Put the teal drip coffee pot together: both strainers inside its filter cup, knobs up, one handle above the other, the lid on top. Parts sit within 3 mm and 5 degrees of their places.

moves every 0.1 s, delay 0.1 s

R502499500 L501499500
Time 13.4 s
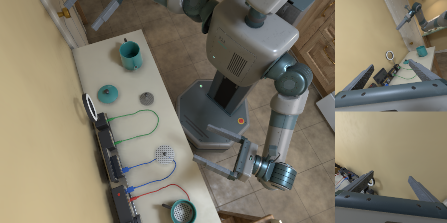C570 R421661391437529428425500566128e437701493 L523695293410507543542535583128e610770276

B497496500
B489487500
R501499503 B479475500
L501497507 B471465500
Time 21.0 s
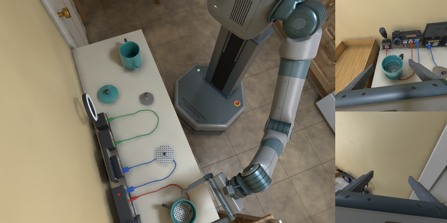C570 R418624427437529428425500566128e434663529 L518733238431562463453500588128e612737317

L502498500
hold
hold
L496507499
L490516497500500499500
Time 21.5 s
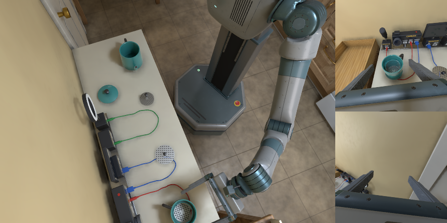C570 R418624427437529428425500566128e434663529 L518734238431562463453500588128e612737317

L486523495
L485524493
L486523493
L487521494
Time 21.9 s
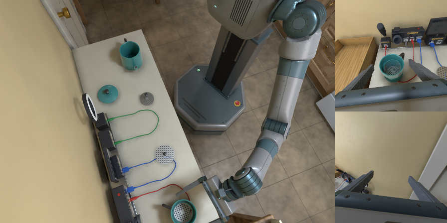C570 R418624427437529428425501566128e434663529 L512743236431563464453500588128e608738318

L489519495e487504505
L492516495
L495510497
hold
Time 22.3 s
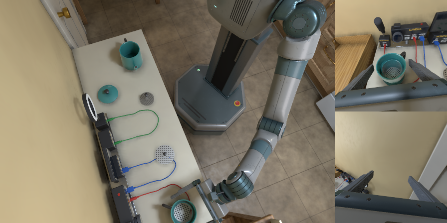C570 R418624427437529428425501566128e434663529 L508749234431563463453500588128e605739319

hold
hold
L501499500500499500460
L501499500
L501499500500500500500
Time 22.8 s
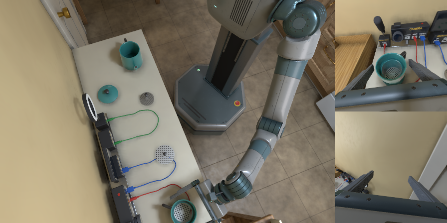C570 R418624427437529428425500566128e434663529 L508749234432563463453500588108e604739319

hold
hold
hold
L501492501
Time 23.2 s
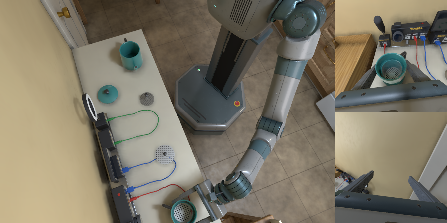C570 R418624427437529428425501566128e434663529 L508749234431563463453500588096e605739319

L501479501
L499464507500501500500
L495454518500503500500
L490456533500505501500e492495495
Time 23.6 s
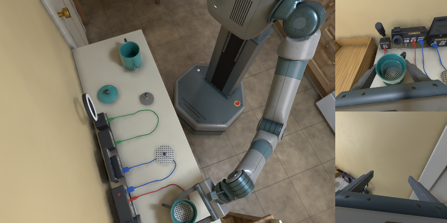C570 R418624426437529428425500566128e434663529 L507739236431563464453500588097e604737316

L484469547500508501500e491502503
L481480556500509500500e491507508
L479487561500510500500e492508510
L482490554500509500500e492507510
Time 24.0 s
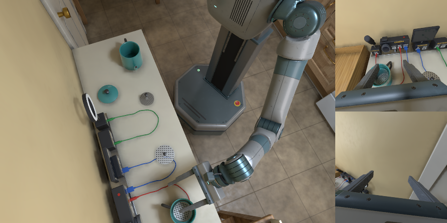C570 R418624427437529428425501566128e434663529 L501730255428563470462501593088e602739318

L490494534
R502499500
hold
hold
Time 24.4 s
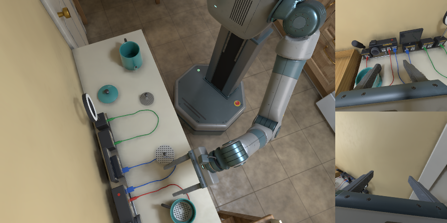C570 R418624427437529428425501566128e434663529 L498728263427563474467501594088e600740320

L511499491500498500540
L522498481500495500500
L534498470500492500500
L541499463500490501500e520498496
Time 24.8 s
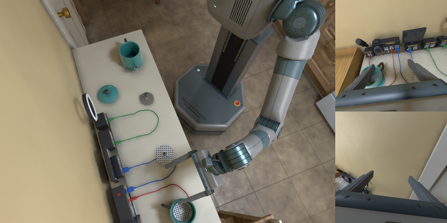C570 R417624427437529428425501566128e434664529 L504728258428563470462501593128e604739319

L542504458500489501500e519498498
L537509459500489501500e515499499
L523513467500491500500e507500500
L510515478500494500500e500502502
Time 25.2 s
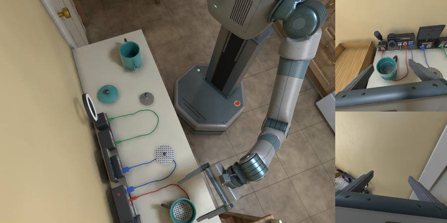C570 R418624427437529428425500566128e434664529 L517731243432562462451500587128e611739318

R501499501 L501511490
L500505496500498500500
hold
hold
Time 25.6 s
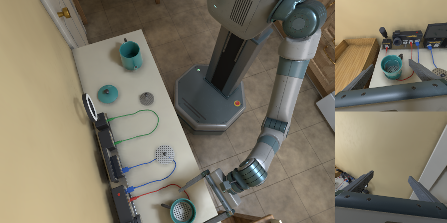C570 R418624427437529428425501566128e434663529 L517734240433562460448500586128e610739319

hold
L496507498
L491516495
L487522492
L487523491499500500500
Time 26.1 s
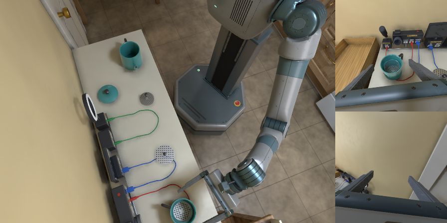C570 R418624427437529428425500566128e434663529 L515737239433563460448500586128e608740320

L488522491
L489521493
L490518494
L492515495
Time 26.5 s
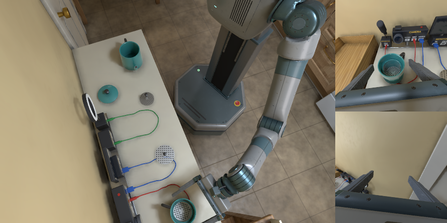C570 R418624427437529428425501566128e434663529 L510746236433562459448500586128e605741321

L495509496
hold
hold
hold
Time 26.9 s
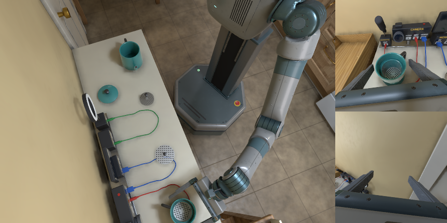C570 R418624427437529428425501566128e434663529 L508749235433562459448500586128e604741321

L501499500500500500460
hold
hold
hold
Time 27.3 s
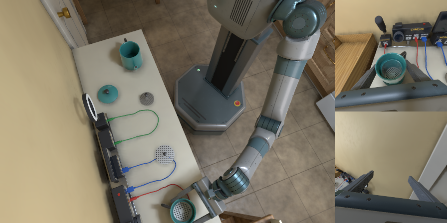C570 R418624427437529428425500566128e434663529 L508749235433562459448500586096e604741321

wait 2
L501486501e494497497
L500473503
L497458512500502500500
L493453524500504500500
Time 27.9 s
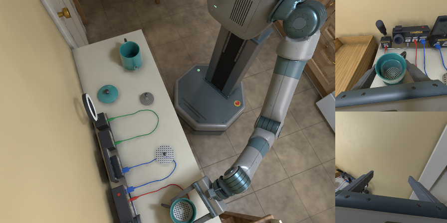C570 R418624426437529428425500566128e434663529 L507742236433563460449500586096e603739319

L488460539500507501500
L483471551500509501500e492503504
L480482559500510501500e491508511
L479487562500510500500e489509513
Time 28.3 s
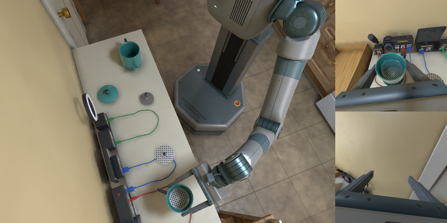C570 R418624427437529428425500566128e434663529 L502730252430562466457501590096e601739319

L479489563500511500500e490508512
L479489563500511500500e489507511
L479489563501511501500e487507511
L480489563501511501500e484506511
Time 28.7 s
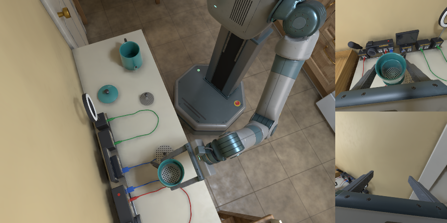C570 R418624427437529428425500566128e434663529 L494726275426563475469501595096e597742324

L480489563501511501500e482505511
L480488563500511500500e480504511
L480488562500511500500e479503511
L480488562500511500500e477502512
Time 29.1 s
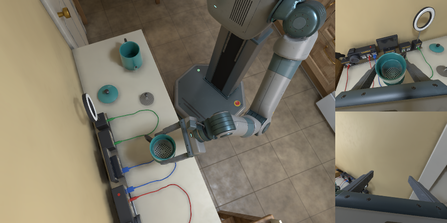C570 R417624427437529428425501566128e434663529 L486723298423563485481501598096e590744328

L480489562501511501500e476502512
L481489562500511501500e475502513
L481490562500511501500e475501512
L481491562500511500500e481495502
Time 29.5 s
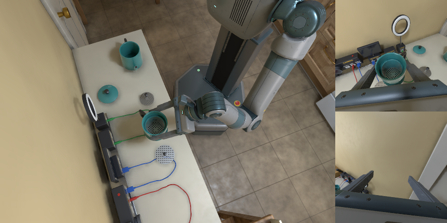C570 R417624427437529428425501566128e434663529 L478719320422562495495501600096e581745333

L481492562501511500500e481494501
L481493562501511500500
L481495563501511500500
L481495563500511501500e475496510
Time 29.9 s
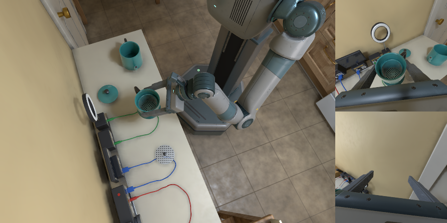C570 R418624427437529428425500566128e434663529 L471717343422563506508500600096e573743335

L481496563500511501500e477493506
L481497562500511501500
L482498562501511500500
L482499562501511500500
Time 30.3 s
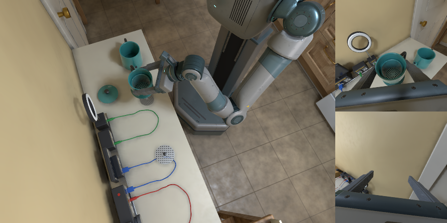C570 R418624427437529428425501566128e434663529 L463717366424562516521501598096e564742339

L482499560500510500500
L483499555500510501500
L487498545500508501500
L492498532501506500500e486499517
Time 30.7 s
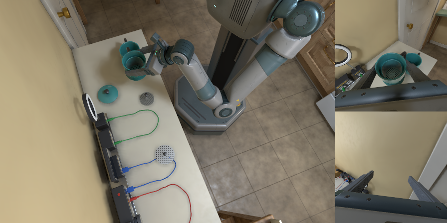C570 R417624427437529428425501566128e434663529 L457717386426562525533501594096e556741347

L497498518
L500499507
hold
L501498500500500501500
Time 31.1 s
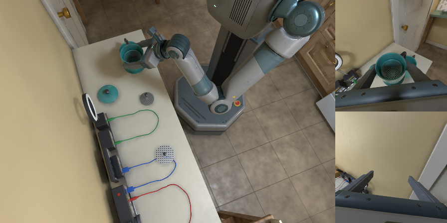C570 R418624427437529428425501566128e434663529 L455717391427562528535500593096e553740350

hold
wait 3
L503499500
L503499499
hold
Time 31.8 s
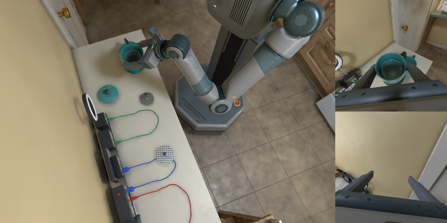C570 R417624427437529428425501566128e434663529 L456717391427562528535500594096e554741350

hold
hold
L498499512
L494499524
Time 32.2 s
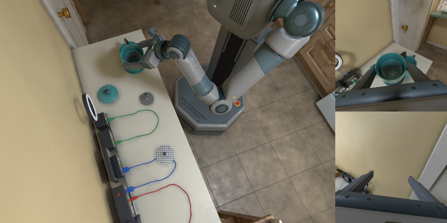C570 R418624427437529428425501566128e434663529 L455717391427562528535500594096e554741351

L490500536e484493508
L489500539500501500500e482490504
L489500540e481485498
L490501539e481487502
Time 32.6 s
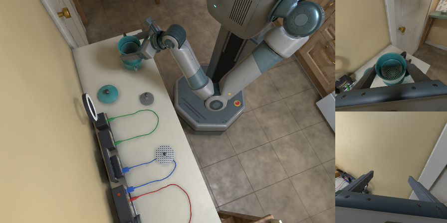C570 R417624427437529428425501566128e434663529 L451718405427562528536500593096e547738353

L491503535e483487501
L493505530e487489500
L496508519e494494498
L499511509
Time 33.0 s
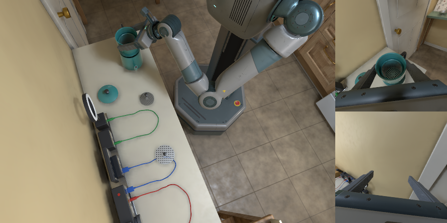C570 R417624427437529428425501566128e434663529 L447720416427562528536500593096e543734353

L501512502
L502511500
L502509499
L502508500
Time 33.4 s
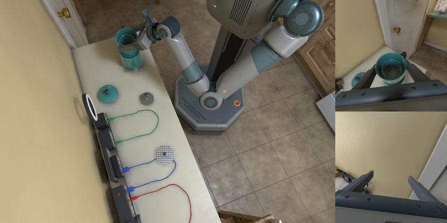C570 R418624427437529428425501566128e434663529 L447724417427562528536500593096e545736353

L502505500
hold
hold
hold
L501499500500500500532
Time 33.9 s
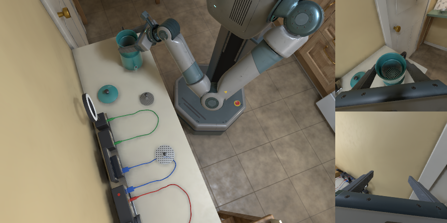C570 R417624427437529428425501566128e434663529 L447726417427562528536500593096e546737353

hold
hold
hold
L505494499
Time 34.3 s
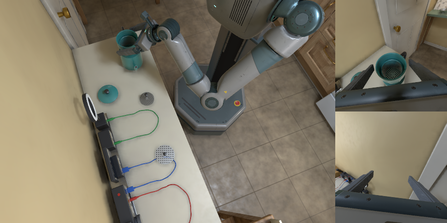C570 R417624427437529428425501566128e434663529 L447726417427562528536500593128e546736353

L511484497
L518473493
L523466488
L526467477499500498500
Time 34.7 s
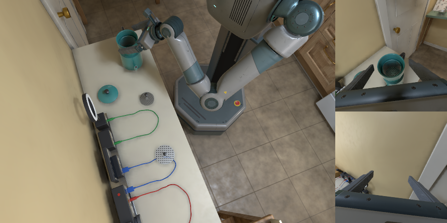C570 R417624427437529428425501566128e434663529 L452718414427562528536500593128e544734351

L526475463498499494500e492470458
L525486451497498490500e496458438
L523495443496497488500e503456435
L523505442496497487500e513460438
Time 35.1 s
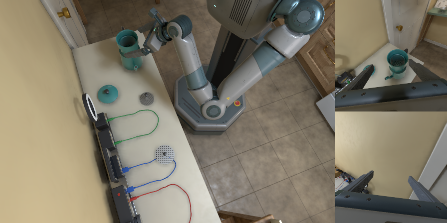C570 R417624427437529428425501566128e434663529 L461712399433570525534500594128e543722333

L523514444496497487500e520471449
L522523446496496487460
L521530449496496487460
L520535451496497487460
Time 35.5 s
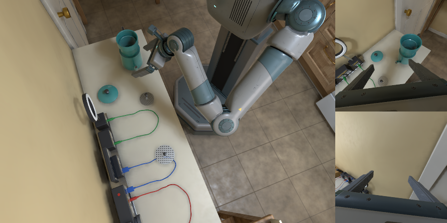C570 R418624427437529428425501566128e434663529 L468719379444581518530499595096e552715317

L519539454496497487460
L515541460496497488460
L508544471496497488488
L503541483496498490500
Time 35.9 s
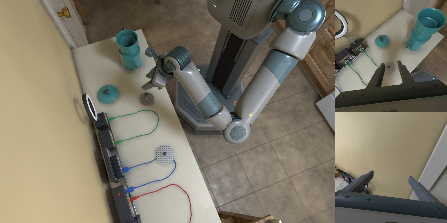C570 R418624427437529428425500566128e434663529 L473734364457589512526499596045e561716311

L499534493497498492500
L498522499
L499510501499499498500
L501503500
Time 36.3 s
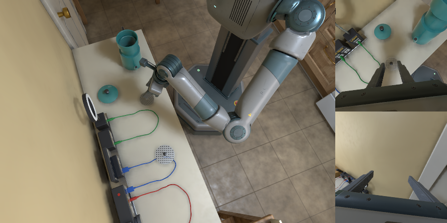C570 R417624427437529428425501566128e434663529 L472744362464593509525500597045e560718313

hold
hold
hold
L500507501
L498515501
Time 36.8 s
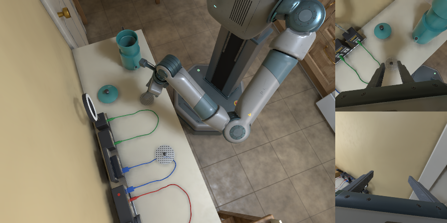C570 R418624427437529428425501566128e434663529 L472745362464593509525500597045e560718313

L497521501
L496522500
L497520501
L498516501
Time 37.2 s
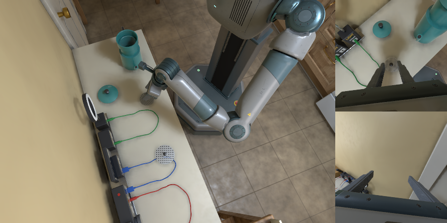C570 R417624427437529428425501566128e434663529 L471752363464593509525500597045e562721315

L499509501
L500504501
hold
hold
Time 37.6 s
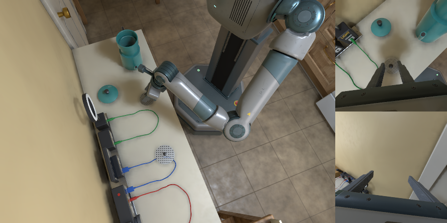C570 R418624427437529428425501566128e434663529 L470756363464593509525500597045e563722316

L501499500500500500462
hold
hold
hold
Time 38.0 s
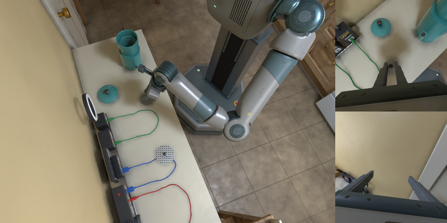C570 R418624427437529428425501566128e434663529 L470756363464593509525500597013e562722316

L502497500
L502486500
L502472500
L501455501e483483497
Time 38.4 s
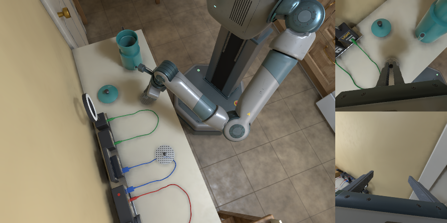C570 R418624427437529428425501566128e434663529 L470752363464593509525500597013e561721315

L499444504500501500500e477469490
L497439510500503500500e471455485
L495438516500505500500e467441482
L493441523500507500500e465442489
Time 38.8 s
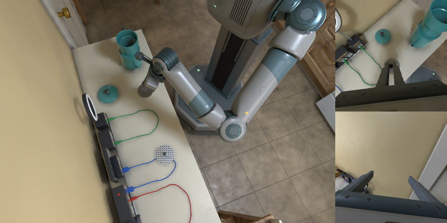C570 R418624427437529428425501566128e434663529 L469731366464593510527500596013e551706310

L491443529500509500500e465440494
L489448536501511500500e463448505
L487452541501512500500
L484461548501515500500
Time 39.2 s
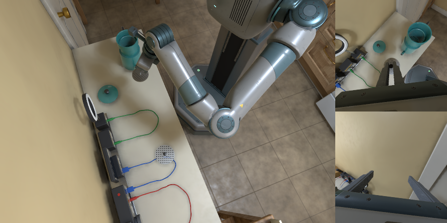C570 R418624427437529428425501566128e434663529 L464712378466593515539500592013e538687311

L482468552500516500500
L480478556500517500500
L480486559500517501500
L480493558500517501500
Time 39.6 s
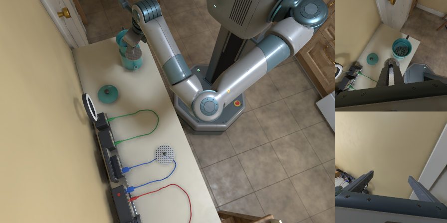C570 R417624427437529428425501566128e434663529 L457703398470593521558500582013e524678324

L482497554500516501500
L486499544501514501500
L490500532501510501500
L495499518
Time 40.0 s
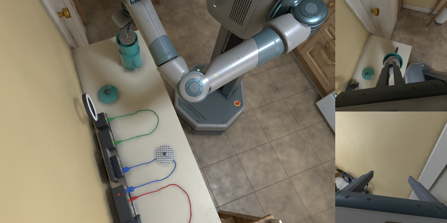C570 R417624427437529428425501566128e434663529 L451703415474593527571500570013e516675336

L499499507500502501500
hold
L502499500
hold
